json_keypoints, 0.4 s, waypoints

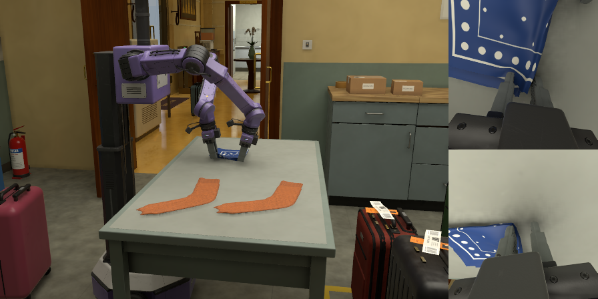R 511 -172 167, -25 17 -95, -6 -99 -16, 24. L 384 -133 167, 17 14 -98, -6 -99 -15, 28. Base. Camera 624 -1975 682, -10 96 -26, 99 10 0
{"right": {"points": [540.5, -192.0, 281.4, 511.9, -150.1, 170.4, 509.3, -193.7, 163.5]}, "left": {"points": [364.2, -150.1, 284.2, 383.0, -157.1, 163.5, 385.8, -109.3, 170.8]}, "base": [0.0, 0.0, 0.000]}

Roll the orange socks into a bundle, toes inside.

{"right": {"points": [545.4, -199.2, 294.1, 515.7, -174.6, 178.3, 513.1, -218.7, 178.0]}, "left": {"points": [362.4, -174.0, 296.4, 380.4, -199.9, 178.1, 383.3, -151.5, 177.9]}, "base": [-0.7, 0.0, 0.000]}
